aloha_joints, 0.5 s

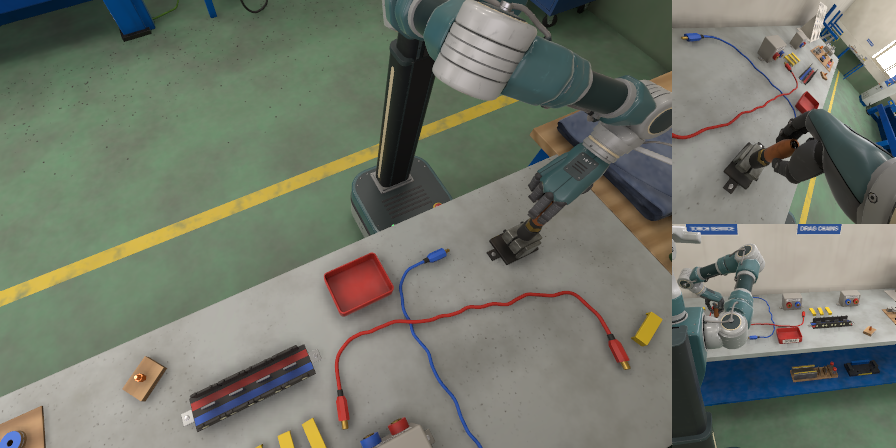R joints 113 17 -119 99 -88 100 -27, 515 -78 984, 0 -1 -100, 19 -98 1, 19, tips 15 29 124, 24 64 125, 6 61 125, -10 40 63, -21 39 57. Torso joints 681. Base. Camera 667 -576 1608, -43 16 -89, 41 91 -3
[1.969, 0.303, -2.076, 1.727, -1.532, 1.750, -0.472, 0.19, 0.015, 0.029, 0.124, 0.024, 0.064, 0.125, 0.006, 0.061, 0.125, -0.010, 0.040, 0.063, -0.021, 0.039, 0.057, 0.681, 0.000, 0.000, 0.000]

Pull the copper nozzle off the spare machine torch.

[1.985, 0.308, -2.066, 1.732, -1.521, 1.763, -0.479, 0.02, 0.019, 0.063, 0.109, 0.021, 0.046, 0.118, 0.005, 0.047, 0.117, -0.010, 0.041, 0.057, -0.021, 0.040, 0.053, 0.681, 0.000, 0.000, 0.000]
